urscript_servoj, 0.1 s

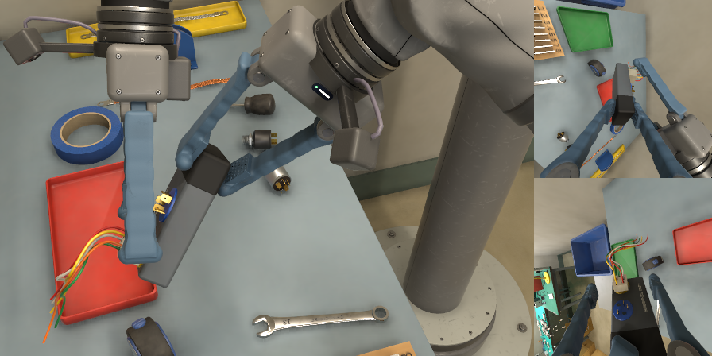R joints 79 -3 -63 58 -139 86 44, 687 172 255, 31 47 -83, -16 -83 -53, 100. L joints 61 47 -46 117 -149 95 -96, 609 170 294, 61 -32 -73, 60 -42 68, 30. Camera 731 523 685, -30 -60 -74, -88 47 -2
servoj([1.3760, -0.0595, -1.0987, 1.0083, -2.4297, 1.4971, 0.7716]) # right
rq_move(49) # right
servoj([1.0620, 0.8186, -0.8023, 2.0401, -2.6090, 1.6656, -1.6670]) # left
rq_move(194) # left

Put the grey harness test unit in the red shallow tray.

servoj([1.3766, -0.0447, -1.0986, 1.0162, -2.3483, 1.5598, 0.6730]) # right
servoj([0.9371, 0.8691, -0.7396, 2.1163, -2.6248, 1.5112, -1.6448]) # left
rq_move(224) # left
